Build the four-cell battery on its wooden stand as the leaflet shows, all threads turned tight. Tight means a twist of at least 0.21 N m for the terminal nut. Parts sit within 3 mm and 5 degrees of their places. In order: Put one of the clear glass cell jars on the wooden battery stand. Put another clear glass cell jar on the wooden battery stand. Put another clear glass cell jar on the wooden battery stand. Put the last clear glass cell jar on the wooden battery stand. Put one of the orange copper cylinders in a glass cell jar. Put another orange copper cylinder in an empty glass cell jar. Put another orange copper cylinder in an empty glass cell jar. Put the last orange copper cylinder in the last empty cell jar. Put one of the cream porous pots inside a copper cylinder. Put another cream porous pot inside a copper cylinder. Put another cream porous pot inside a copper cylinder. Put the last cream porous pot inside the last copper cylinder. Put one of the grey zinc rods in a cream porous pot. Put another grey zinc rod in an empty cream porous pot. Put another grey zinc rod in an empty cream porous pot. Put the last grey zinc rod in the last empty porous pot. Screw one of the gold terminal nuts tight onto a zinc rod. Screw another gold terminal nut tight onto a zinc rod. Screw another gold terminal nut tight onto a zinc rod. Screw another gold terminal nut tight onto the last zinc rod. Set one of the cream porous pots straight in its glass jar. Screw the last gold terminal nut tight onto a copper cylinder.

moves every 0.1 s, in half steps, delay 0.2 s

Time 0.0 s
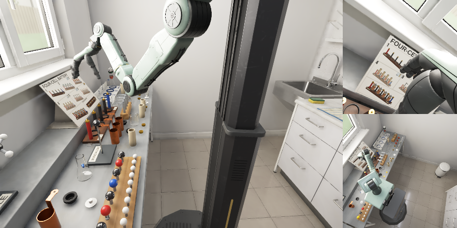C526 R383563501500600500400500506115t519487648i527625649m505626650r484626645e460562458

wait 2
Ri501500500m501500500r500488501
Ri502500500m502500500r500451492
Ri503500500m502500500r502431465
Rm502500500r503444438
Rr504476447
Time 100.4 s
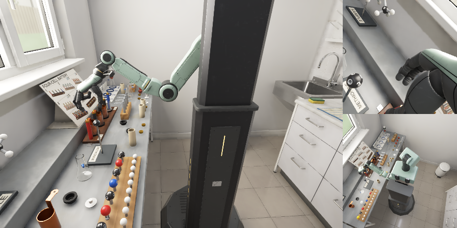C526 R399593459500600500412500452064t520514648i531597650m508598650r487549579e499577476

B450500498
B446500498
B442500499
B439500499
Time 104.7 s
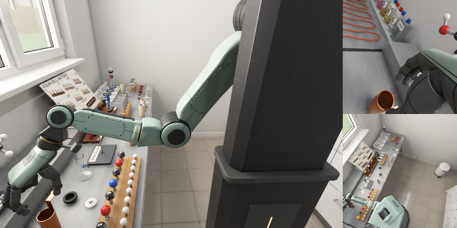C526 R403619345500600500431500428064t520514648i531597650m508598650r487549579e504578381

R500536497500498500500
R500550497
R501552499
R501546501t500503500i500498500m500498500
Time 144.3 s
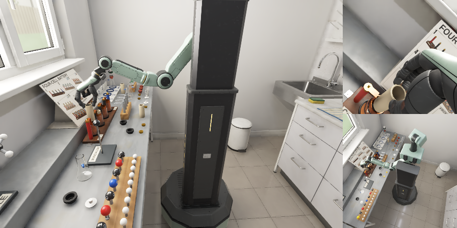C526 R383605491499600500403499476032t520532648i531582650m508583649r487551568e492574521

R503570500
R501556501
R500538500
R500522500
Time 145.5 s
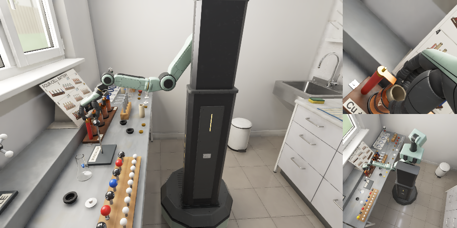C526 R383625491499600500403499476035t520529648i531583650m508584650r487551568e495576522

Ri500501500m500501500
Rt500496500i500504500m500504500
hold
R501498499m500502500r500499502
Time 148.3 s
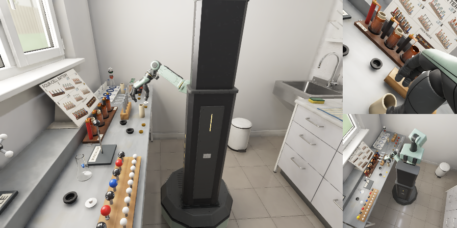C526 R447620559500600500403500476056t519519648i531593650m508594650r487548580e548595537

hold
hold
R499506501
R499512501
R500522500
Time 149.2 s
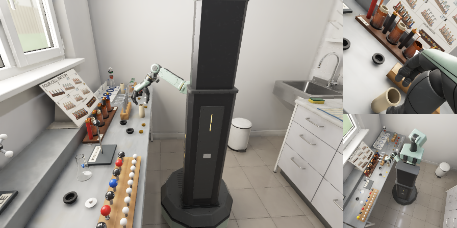C526 R447627560501600501403501476056t519519648i531593650m508594650r487548580e549595537

R500516500
Rt500504500i500495500m500495500
Rt500503500i500495500m500495500
Rt500503500i500495500m500495500
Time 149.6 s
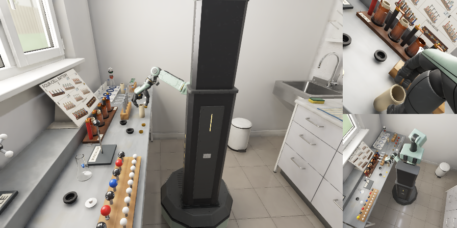C526 R447630560501600501403501476046t520523648i531588650m508588650r487548580e550595536

Rt500503500i500495500m500495500
Rt500504500i500495500m500495500
Rt500504500i500495500m500495500
Rt500499500i500495500m501500500
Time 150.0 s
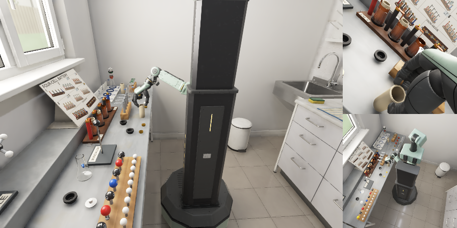C526 R447630560501600501403501476036t520527649i531581650m508582650r487548580e550595536

Rt500504499i499499499m500498499
Rt501513498i499496499m500495498r500501497
Rt502519496i499494498m499492497r500500496
R500498500t501514498m500493498
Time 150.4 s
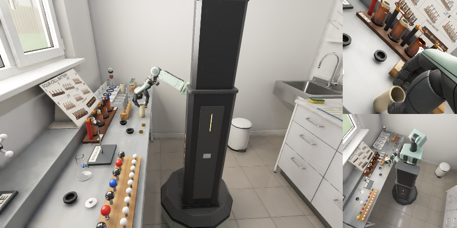C526 R447630560501600501403501476033t520528648i531580650m508581650r487549579e550595536

R497488500t501514497i499492498m500491497r500500497
R492476500r500500497
R482456499t501515496r500500497
R470436496501500499500t501516496r500501497
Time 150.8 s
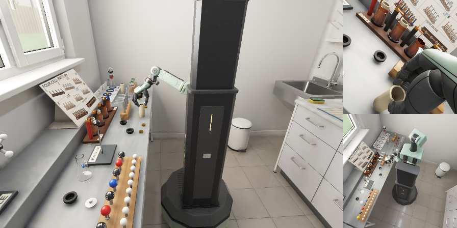C526 R447628560501600501403501476032t520529649i531579650m508580650r487549574e549595537

R456420493t501518496i499491498m499491497r500501497
R446412491t502520496i498490498m499490497r500501497
R442410493t502520495r500501497
R441410491
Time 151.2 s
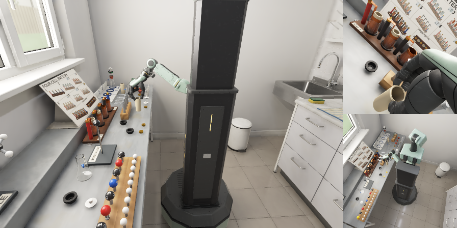C526 R438611558501600502403501476032t519529648i531579650m508580650r487550570e536594542

R441414491i499490497m500489496r500501498
R436422490499500501500
R425446487
R412474486
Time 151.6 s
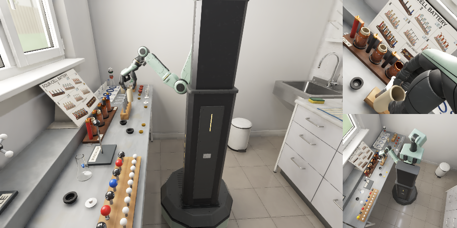C526 R424593556501600501403501476031t520529648i531579650m508580650r487551568e516588547

R402496484
R397508484
R397512484
R398512486
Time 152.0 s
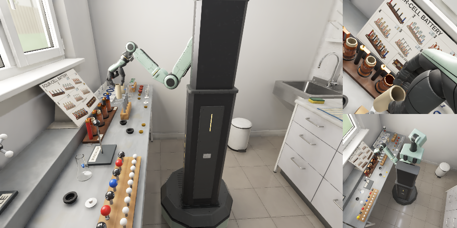C526 R403590553502600501403502476031t520529648i531579650m508580650r487551567e500579548

R410512486
R424510488
R446508491
R469506497
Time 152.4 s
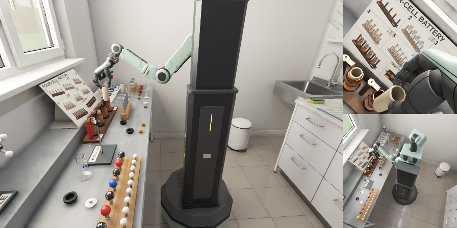C526 R383593549502600501403502476031t520529648i531579650m508580650r487551567e487570547

R487504499
R497500500500500503500
R501500501
hold
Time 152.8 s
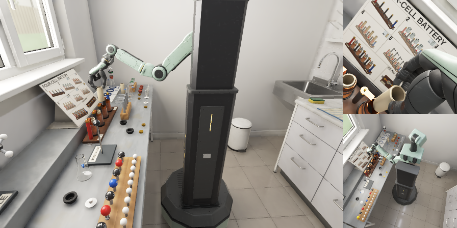C526 R378593549501600501403501476031t520529648i531579650m508580650r487551567e484568547

hold
hold
R499508499
R497518497
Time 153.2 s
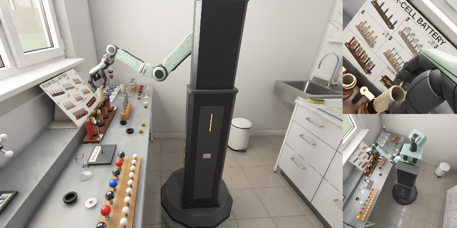C526 R378593549501600501403501476031t520529648i531579650m508580650r487551567e485568547

R497534497
R499546499
R500552500
R501554501500500500500
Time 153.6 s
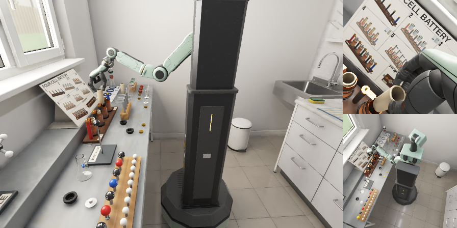C526 R378600549501600501403501476031t520529648i531579650m508580650r487551567e486569546

R501564501
R500574500
R500570500
R501556499
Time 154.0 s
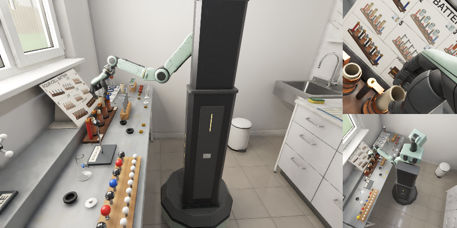C526 R378615549501600501403501476031t520529648i531579650m508580650r487551567e489572546

R503538500
R503522500
hold
R500500500
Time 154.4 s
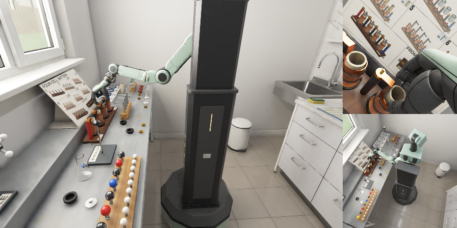C526 R378624549501600501403501476031t520529648i531579650m508580650r487551567e490573546

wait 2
R500500500t501515497i499492498m500492498r500501500
R500500500500502500500t500505499i500497499m500497499r500501500
Rt500499500i500501500m500501500r500499500
Rr500499500
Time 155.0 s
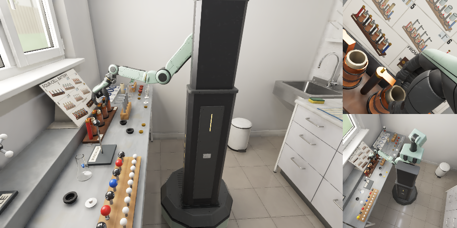C526 R378625549501600501403501476032t519529649i531579650m508580650r487552567e490573546

Ri500501500m500501500
Rt500499500i500501500
Rt500497500i500503500m500503500
Rt500494500i499508500m500508500r500499504
R501492501t500496500m500506500r500499506
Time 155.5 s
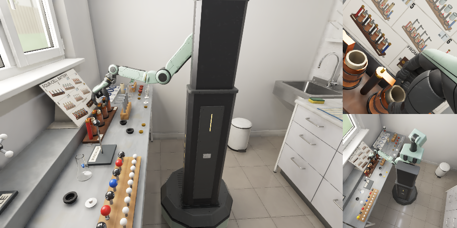C526 R378625549501600501403501477036t519526649i532581650m508582650r487551567e490573546

R500480503t500499500r500498509
R501466516i500501500r500499507
R506454531499500501500r500499505
R506460534t500497500i500503500m500503500
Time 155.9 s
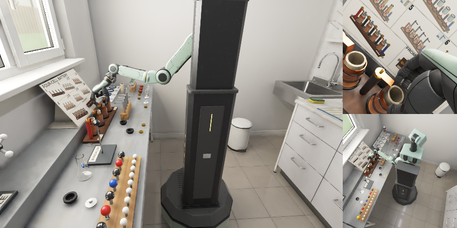C526 R378622549501600501403501477047t519523649i531589650m508589650r487549576e490573546

R506476528t500496500i500505500m500505500r500500502
R503490517t500496500i500504500
hold
R500500500
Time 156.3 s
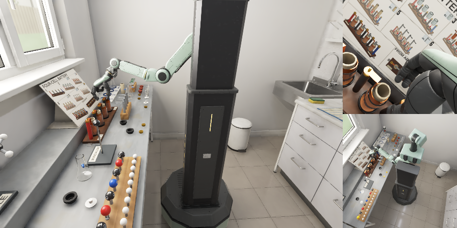C526 R379614556500600500403500477054t519520649i531593650m508593650r487548579e490572549

hold
hold
B502500500
B508500500
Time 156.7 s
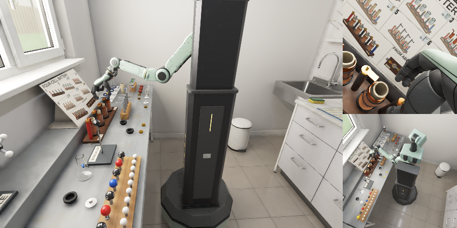C526 R379614556500600500403500477056t519519649i531593650m508594650r487548580e490572549

B516500500
B524500501
B531500501
B537500501
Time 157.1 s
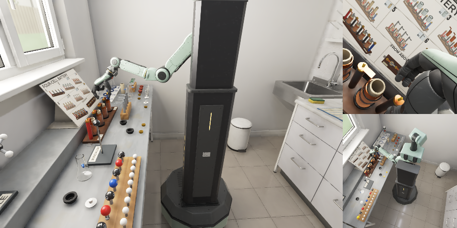C526 R378614562500600500403500477056t519519649i531593650m508594650r487548580e489572556

B543500500
B548500501
B553500501
B557500501
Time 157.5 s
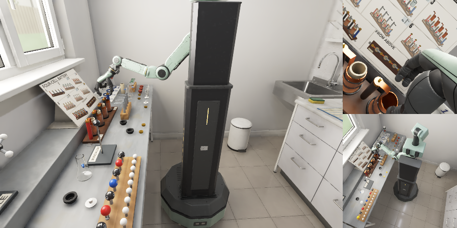C526 R377614580500600500403500477056t519519649i531593650m508594650r487548580e488572574

B559500501
B561500501
B562500501
B562500501
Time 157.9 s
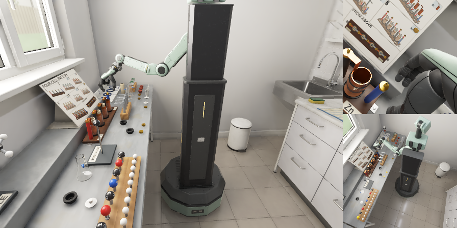C526 R375614606500600500403500476056t519519649i531593650m508594650r487548580e486572600

B561500501
B560500501
B557500501
B553500501
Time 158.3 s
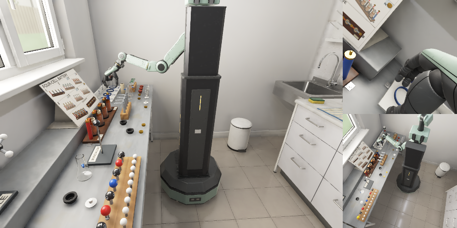C526 R373614633500600500403500476056t519519649i531593650m508594650r487548580e484572627

B549500500
B544500500
B538500500
B531500501
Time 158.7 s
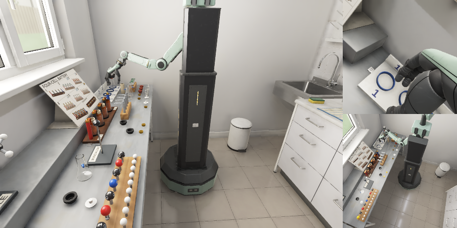C526 R372615655500600500403500476056t519519649i531593650m508594650r487548580e483572649

B524500501
B517500500
B510500500
hold
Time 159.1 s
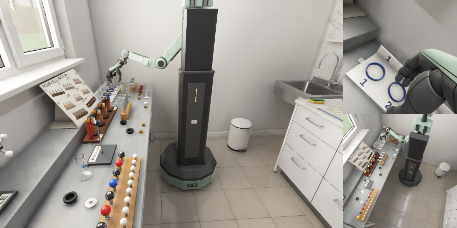C526 R371615666500600500403500476056t519519649i531593650m508594650r487548580e482572660

hold
hold
hold
hold
